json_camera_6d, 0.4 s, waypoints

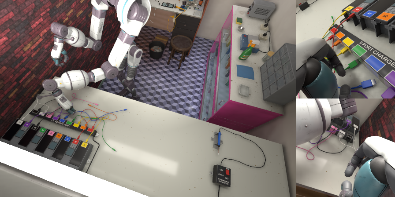R -673 -283 1170, -5 50 87, -46 76 -46, 2, tips 24 42 133, 27 75 135, 9 54 93. L -610 106 1138, -11 58 81, -84 -49 24, 10, tips 24 -37 133, 26 -80 135, 9 -54 93. Base. Camera 1102, 5 -50 -86
{"right": {"position": [-0.673, -0.283, 1.170], "rotation": [0.886, 0.423, -0.190, -0.461, 0.758, -0.462], "gripper": 0.002, "thumb": [0.024, 0.042, 0.133], "index": [0.027, 0.075, 0.135], "middle": [0.009, 0.054, 0.093]}, "left": {"position": [-0.610, 0.106, 1.138], "rotation": [-0.531, 0.654, -0.538, -0.840, -0.489, 0.236], "gripper": 0.010, "thumb": [0.024, -0.037, 0.133], "index": [0.026, -0.080, 0.135], "middle": [0.009, -0.054, 0.093]}, "base": [0.000, 0.000, 0.000]}

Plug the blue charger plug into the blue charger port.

{"right": {"position": [-0.673, -0.282, 1.171], "rotation": [0.881, 0.429, -0.198, -0.470, 0.752, -0.462], "gripper": 0.002, "thumb": [0.024, 0.041, 0.133], "index": [0.027, 0.074, 0.135], "middle": [0.009, 0.054, 0.093]}, "left": {"position": [-0.615, 0.112, 1.139], "rotation": [-0.531, 0.657, -0.535, -0.841, -0.487, 0.237], "gripper": 0.008, "thumb": [0.024, -0.038, 0.133], "index": [0.026, -0.077, 0.135], "middle": [0.009, -0.054, 0.092]}, "base": [0.000, 0.000, -0.001]}
